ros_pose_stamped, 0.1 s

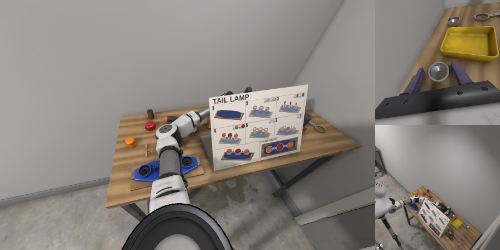R 861 -473 27, 42 -72 -55, -87 -49 -1, 66. Base. Camera 250 -13 539, 69 -11 -71, -16 -99 0
pose: {position: {x: 0.8606, y: -0.4733, z: 0.0269}, orientation: {x: 0.760, y: -0.446, z: 0.411, w: 0.235}}
gripper: {position: 0.0663}
base: {forward: 0.0000, left: 0.0000, turn_left: 0.000}

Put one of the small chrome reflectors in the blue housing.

pose: {position: {x: 0.8599, y: -0.4738, z: 0.0270}, orientation: {x: 0.758, y: -0.448, z: 0.411, w: 0.236}}
gripper: {position: 0.0433}
base: {forward: -0.0001, left: 0.0000, turn_left: 0.000}
